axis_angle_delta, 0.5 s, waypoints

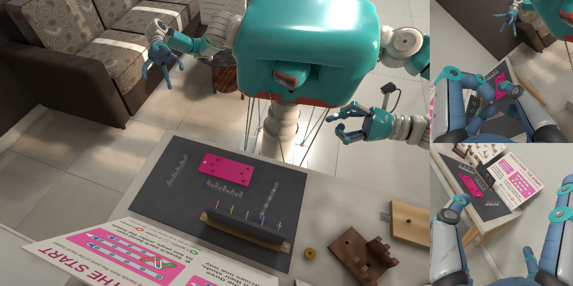R 227 -442 149, 87 46 -16, 45 -89 -8, 115, tips 0 -65 124, 96 0 109, 0 64 124, -96 0 109. L 368 91 182, -10 -98 -16, -99 10 6, 6, tips 0 0 123, 19 0 91, 0 -19 91, -19 0 91. Base. Camera 831 -58 649, -56 -21 -80, -27 96 -6

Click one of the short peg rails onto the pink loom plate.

right position: 10.6 2.9 -0.9; rotation: 0.24 0.96 -0.17 9.2; gripper: 8.4; thumb: 0.0 1.3 0.0; index: 0.0 0.0 0.0; middle: 0.0 -2.0 0.0; ring: 0.0 0.0 0.0
left position: 0.0 0.0 0.0; gripper: 0.6; thumb: 0.0 0.0 0.0; index: 0.0 0.0 0.0; middle: 0.0 0.0 0.0; ring: 0.0 0.0 0.0
base: 0.0 0.0 0.0
